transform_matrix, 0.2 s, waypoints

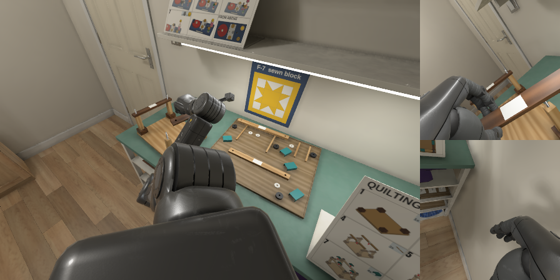R 277 -377 204, -25 4 -97, 95 -16 -26, 96, tips 15 -12 123, 21 106 124, 4 106 125, -13 107 122, -28 104 102. L 25 652 222, -14 40 -90, 40 -81 -42, 21, tips 15 -28 124, 23 -64 125, 6 -64 125, -10 -42 56, -22 -42 51. Base. Head 79 44. Camera 5 81 622, 14 71 -69, 98 -19 0
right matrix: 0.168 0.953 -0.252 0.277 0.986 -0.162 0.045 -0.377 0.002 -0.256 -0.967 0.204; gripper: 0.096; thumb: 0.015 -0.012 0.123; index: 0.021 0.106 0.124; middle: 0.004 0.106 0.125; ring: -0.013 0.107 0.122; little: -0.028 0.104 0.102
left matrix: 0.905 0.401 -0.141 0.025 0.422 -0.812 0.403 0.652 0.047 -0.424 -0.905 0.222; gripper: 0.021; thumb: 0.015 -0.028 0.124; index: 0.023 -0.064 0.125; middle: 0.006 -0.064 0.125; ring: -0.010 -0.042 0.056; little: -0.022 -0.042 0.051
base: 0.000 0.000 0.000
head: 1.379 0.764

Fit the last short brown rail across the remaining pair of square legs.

right matrix: 0.168 0.953 -0.253 0.277 0.986 -0.162 0.044 -0.377 0.001 -0.257 -0.967 0.204
left matrix: 0.842 0.518 -0.150 -0.014 0.538 -0.783 0.312 0.658 0.044 -0.343 -0.938 0.203; gripper: 0.006; thumb: 0.017 -0.046 0.120; index: 0.022 -0.057 0.123; middle: 0.006 -0.057 0.122; little: -0.022 -0.041 0.051
